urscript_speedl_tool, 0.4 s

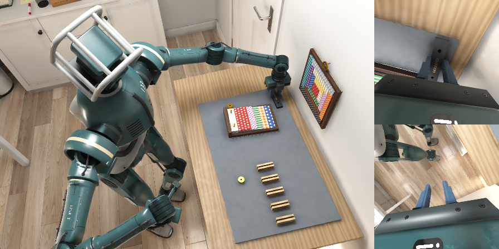R -194 1017 337, -16 96 25, 95 22 -22, 30. L 304 1208 983, -1 100 0, 98 1 20, 29. Base. Camera 1237, -9 82 57, 99 11 0

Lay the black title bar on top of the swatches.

speedl(in_tool([0.000, 0.000, 0.000, 0.00, 0.00, 0.00]), a=5) # right
rq_move(186) # right
speedl(in_tool([-0.003, -0.003, -0.049, 0.00, 0.00, 0.18]), a=5) # left
rq_move(255) # left
set_base([0.000, 0.000, 0.000])
